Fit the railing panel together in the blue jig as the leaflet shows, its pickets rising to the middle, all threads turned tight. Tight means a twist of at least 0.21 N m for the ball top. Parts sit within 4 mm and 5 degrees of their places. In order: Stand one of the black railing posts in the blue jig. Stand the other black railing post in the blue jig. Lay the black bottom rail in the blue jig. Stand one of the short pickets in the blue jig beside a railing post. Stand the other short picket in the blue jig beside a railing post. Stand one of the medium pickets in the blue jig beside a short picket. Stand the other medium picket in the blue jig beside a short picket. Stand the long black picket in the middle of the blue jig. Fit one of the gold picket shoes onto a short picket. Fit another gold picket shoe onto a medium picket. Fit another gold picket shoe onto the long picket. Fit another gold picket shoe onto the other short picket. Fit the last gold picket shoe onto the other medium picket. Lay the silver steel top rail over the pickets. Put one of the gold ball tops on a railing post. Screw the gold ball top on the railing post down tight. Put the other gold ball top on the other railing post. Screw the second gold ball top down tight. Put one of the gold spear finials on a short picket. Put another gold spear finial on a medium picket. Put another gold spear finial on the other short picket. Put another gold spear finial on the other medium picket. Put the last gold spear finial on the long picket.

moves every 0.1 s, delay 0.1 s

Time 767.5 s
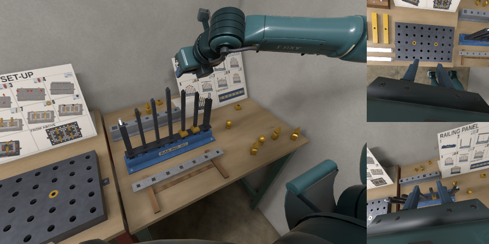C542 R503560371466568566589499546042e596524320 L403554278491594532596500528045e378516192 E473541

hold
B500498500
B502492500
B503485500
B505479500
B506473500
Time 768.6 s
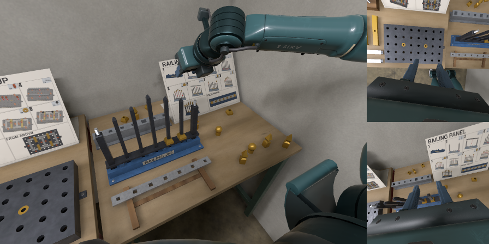C542 R503560371466567566589499546042e596524320 L403553278491594532596500528045e378516192 E473541

B506473500
B505477500
B504483500
B502490500
hold
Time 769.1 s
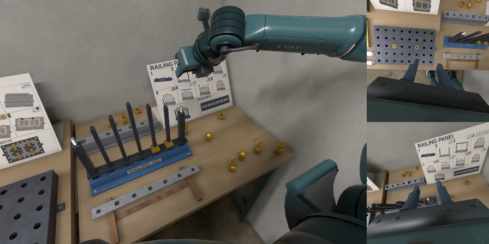C542 R503560371466568565589499546042e596524319 L403553278490594532596500528045e377516192 E473541

hold
hold
hold
hold
R507511507499501499509
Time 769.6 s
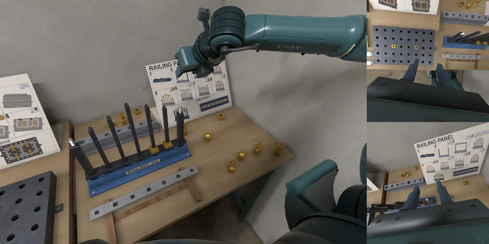C542 R503560371466567566589499546042e596524320 L403553278491594532596500528045e378516192 E473541

R515522514497502499500
R522533521495503499500
R526538525495503498500
R527541526495503498500
R527541526494503498500
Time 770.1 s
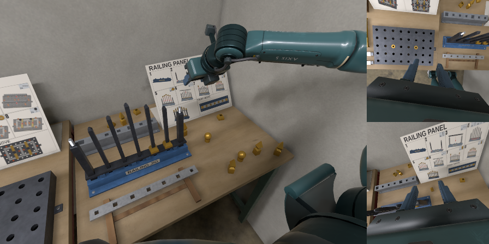C542 R511572379470572563590500543051e599529319 L403553278491594532596500528045e378516192 E473541

R528541526494503498500e500508501
R528540526495503498500e497506503
R527540526495504497500
R527541526495504497500
R527541526495503498500
